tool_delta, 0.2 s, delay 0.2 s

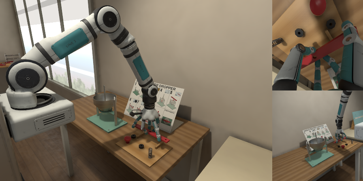R 72 537 849, 0 100 0, 70 0 72, 31, tips 0 -22 146, 97 -31 141, 15 19 147, -14 20 147, -96 -32 141. Base. Camera 609, 0 32 95, 100 1 0

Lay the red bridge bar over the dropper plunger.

R501501482500500501485t500509495i500500500m498493497r503493497l500500500 B500500500
